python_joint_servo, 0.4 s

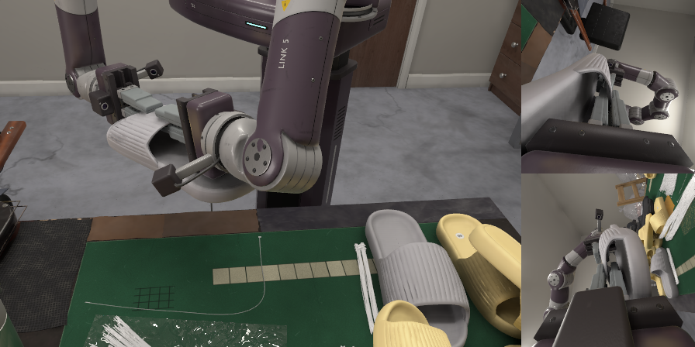R joints -12 57 38 82 -69 -96 93, 431 98 1015, 16 98 12, 2 12 -99, 12. L joints 23 49 37 60 -125 -96 -62, 448 158 1036, -17 -96 -23, -3 -22 97, 9. Torso joints 792. Camera 796 578 1349, -64 -48 -60, -62 78 4
right.servo_j([-0.202, 0.990, 0.655, 1.439, -1.199, -1.675, 1.620])
right.gripper.move(0.012)
left.servo_j([0.406, 0.862, 0.648, 1.039, -2.183, -1.681, -1.078])
left.gripper.move(0.009)
torso.move(0.792)

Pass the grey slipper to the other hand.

right.servo_j([-0.205, 1.002, 0.654, 1.426, -1.193, -1.704, 1.619])
right.gripper.move(0.000)
left.servo_j([0.407, 0.872, 0.649, 1.034, -2.179, -1.685, -1.088])
left.gripper.move(0.044)
